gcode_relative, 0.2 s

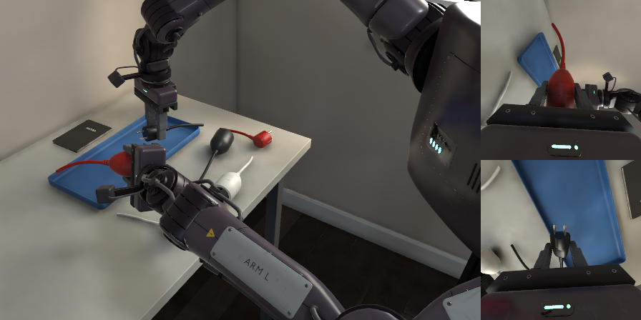R 534 -479 84, 9 2 -100, 46 -89 3, 36. L 588 -297 127, 36 -88 -29, -15 -37 92, 49. Camera 516 388 618, -17 -79 -59, -98 20 0

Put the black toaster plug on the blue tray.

T1 G91 G1 X3.9 Y-19.3 Z-12.1 A-3.9 B-0.6 C3.5 S0.0
T2 G91 G1 X0.0 Y0.0 Z0.0 A0.0 B0.0 C0.0 S39.6
